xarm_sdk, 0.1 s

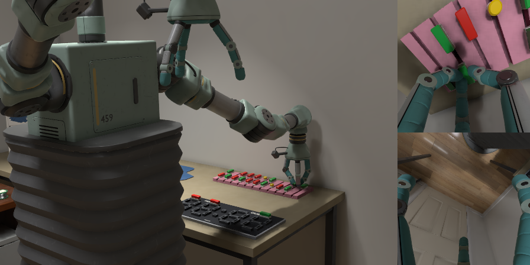R 382 -65 507, 0 0 -100, 0 100 0, 142, tips 0 -82 147, 71 41 147, -71 41 147. L 159 788 30, 0 0 -100, -100 4 0, 5, tips 0 15 146, 5 -7 144, -5 -7 143. Base. Camera 948 -781 590, -60 77 -21, 79 61 -3
right.set_servo_cartesian([381.7, -64.8, 506.9, -179.9, -0.1, -180.0])
right.set_gripper_position(850)
right.move_thumb(0.0, -81.8, 146.7)
right.move_index(70.7, 40.8, 146.7)
right.move_middle(-70.7, 40.8, 146.7)
left.set_servo_cartesian([159.3, 788.5, 29.9, 180.0, -0.1, -92.4])
left.set_gripper_position(30)
left.move_thumb(0.0, 14.7, 145.6)
left.move_index(4.8, -6.7, 144.0)
left.move_middle(-5.1, -6.8, 142.7)
base.move(0.0, 0.0, 0.0)

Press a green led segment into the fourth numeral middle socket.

right.set_servo_cartesian([381.7, -64.9, 506.9, -180.0, -0.1, -180.0])
left.set_servo_cartesian([159.1, 788.9, 23.9, 180.0, -0.1, -92.4])
left.set_gripper_position(261)
left.move_thumb(0.0, -22.7, 117.0)
left.move_index(-30.1, 17.4, 101.1)
left.move_middle(28.5, 16.3, 103.8)
base.move(-0.1, -0.1, 0.0)
